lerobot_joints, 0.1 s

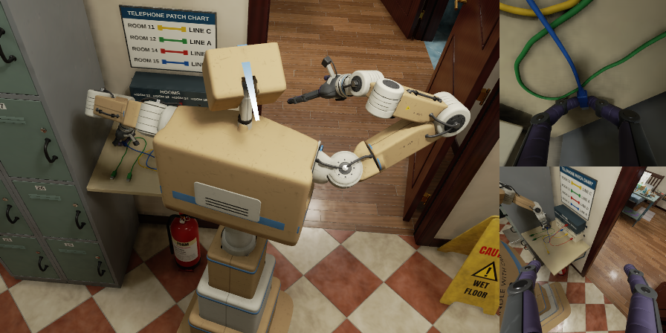R joints 127 49 -38 144 -78 33 -116, 248 -125 587, 48 64 -60, 84 -53 12, 126, tips 0 -74 146, 0 74 147. L joints 44 67 -82 68 -39 -23 59, 327 649 15, 17 36 -92, -89 45 1, 9, tips 0 14 144, 0 -11 144. Torso joints 710. Base. Camera -798 -248 1383, 64 18 -74, 32 -95 4
{"right_j1.pos": 127.3, "right_j2.pos": 49.0, "right_j3.pos": -38.4, "right_j4.pos": 143.6, "right_j5.pos": -77.8, "right_j6.pos": 33.2, "right_j7.pos": -116.2, "right_grip.pos": 100, "right_thumb_x.pos": 0.0, "right_thumb_y.pos": -74.4, "right_thumb_z.pos": 146.1, "right_index_x.pos": 0.0, "right_index_y.pos": 73.6, "right_index_z.pos": 146.7, "left_j1.pos": 43.8, "left_j2.pos": 67.5, "left_j3.pos": -82.4, "left_j4.pos": 67.7, "left_j5.pos": -39.2, "left_j6.pos": -22.9, "left_j7.pos": 59.0, "left_grip.pos": 7, "left_thumb_x.pos": 0.0, "left_thumb_y.pos": 14.1, "left_thumb_z.pos": 144.1, "left_index_x.pos": 0.0, "left_index_y.pos": -11.1, "left_index_z.pos": 144.0, "t1.pos": 709.9, "forward.pos": 0.0, "left.pos": 0.0, "turn_left.pos": 0.0}

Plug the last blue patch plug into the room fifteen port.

{"right_j1.pos": 127.2, "right_j2.pos": 48.9, "right_j3.pos": -38.5, "right_j4.pos": 143.5, "right_j5.pos": -77.9, "right_j6.pos": 33.2, "right_j7.pos": -116.3, "right_grip.pos": 100, "right_thumb_x.pos": 0.0, "right_thumb_y.pos": -74.4, "right_thumb_z.pos": 146.1, "right_index_x.pos": 0.0, "right_index_y.pos": 73.6, "right_index_z.pos": 146.8, "left_j1.pos": 43.7, "left_j2.pos": 67.2, "left_j3.pos": -82.4, "left_j4.pos": 67.3, "left_j5.pos": -38.9, "left_j6.pos": -22.5, "left_j7.pos": 58.9, "left_grip.pos": 0, "left_thumb_x.pos": 0.0, "left_thumb_y.pos": -9.5, "left_thumb_z.pos": 132.2, "left_index_x.pos": 0.0, "left_index_y.pos": 20.9, "left_index_z.pos": 125.0, "t1.pos": 709.7, "forward.pos": 0.0, "left.pos": 0.0, "turn_left.pos": 0.0}
